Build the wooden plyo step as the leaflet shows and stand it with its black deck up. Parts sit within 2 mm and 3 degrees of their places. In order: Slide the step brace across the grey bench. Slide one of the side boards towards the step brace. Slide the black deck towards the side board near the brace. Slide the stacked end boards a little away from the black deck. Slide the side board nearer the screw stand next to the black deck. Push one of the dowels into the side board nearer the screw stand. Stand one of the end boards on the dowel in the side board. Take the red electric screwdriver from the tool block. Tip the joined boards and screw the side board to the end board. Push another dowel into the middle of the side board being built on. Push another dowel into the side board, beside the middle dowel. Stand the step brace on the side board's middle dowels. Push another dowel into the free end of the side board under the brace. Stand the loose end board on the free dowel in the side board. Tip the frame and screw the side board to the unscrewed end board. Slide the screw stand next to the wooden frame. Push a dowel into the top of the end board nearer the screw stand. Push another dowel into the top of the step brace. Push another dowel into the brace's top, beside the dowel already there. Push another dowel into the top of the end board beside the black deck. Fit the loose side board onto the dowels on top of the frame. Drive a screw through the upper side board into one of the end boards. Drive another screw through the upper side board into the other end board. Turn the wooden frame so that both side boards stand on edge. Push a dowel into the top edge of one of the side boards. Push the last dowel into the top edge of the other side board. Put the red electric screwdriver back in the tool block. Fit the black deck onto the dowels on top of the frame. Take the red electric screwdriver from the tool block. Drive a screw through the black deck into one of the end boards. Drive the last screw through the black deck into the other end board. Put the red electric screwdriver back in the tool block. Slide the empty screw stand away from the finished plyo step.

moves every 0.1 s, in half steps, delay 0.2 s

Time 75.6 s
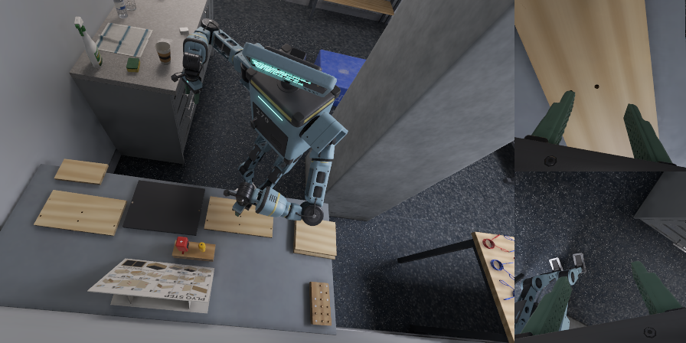C560 R449744490493600494435500576070e465701568 L528797356500600500551500586043e603748341

L578500435502490499500
L578500435502490499500
L578498435500490500500
L578498435500490500500
L579498432500490500500
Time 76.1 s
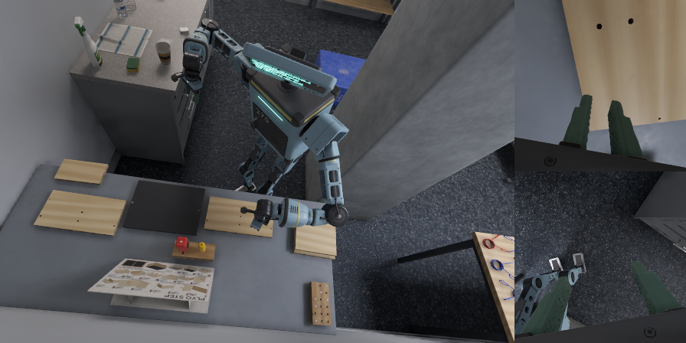C560 R449744490493600494435500576070e465701568 L547797340500600501543499590020e622739339

L579498432500490500500
L578498435500490500500
L579498434500490500500
L579498434500490500500
L579498434499490498500
